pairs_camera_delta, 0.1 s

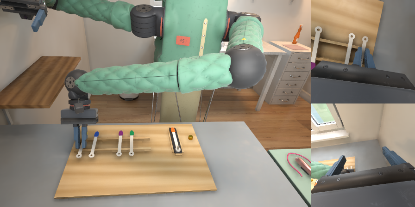R -392 -219 538, 2 85 -52, -98 -8 -16, 110. L -253 139 671, 0 100 8, -99 1 -10, 10. Camera 526, 5 -84 -54

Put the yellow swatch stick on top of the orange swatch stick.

R: position x=+0 y=+0 z=+0 rotation rx=+0.0 ry=+0.0 rz=+0.0 | L: position x=+0 y=-3 z=-2 rotation rx=+0.0 ry=+0.0 rz=+0.1 grip=-10
